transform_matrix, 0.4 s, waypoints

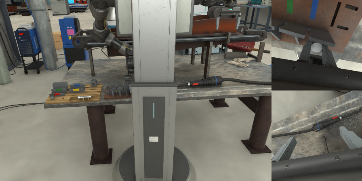R 356 -462 463, 0 0 -100, 0 100 0, 110. L 300 143 44, 0 0 -100, 13 -99 0, 26. Base. Camera -1046 3 678, 90 8 -42, 8 -100 -4
right matrix: -1.000 0.000 0.000 0.356 0.000 1.000 0.001 -0.462 0.000 0.001 -1.000 0.463; gripper: 0.110
left matrix: 0.991 0.133 -0.002 0.300 0.133 -0.991 0.001 0.143 -0.001 -0.001 -1.000 0.044; gripper: 0.026
base: 0.000 0.000 0.000

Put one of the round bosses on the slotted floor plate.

left matrix: 0.991 0.134 -0.001 0.299 0.134 -0.991 0.001 0.143 -0.001 -0.001 -1.000 0.040; gripper: 0.000
base: 0.000 0.000 0.001
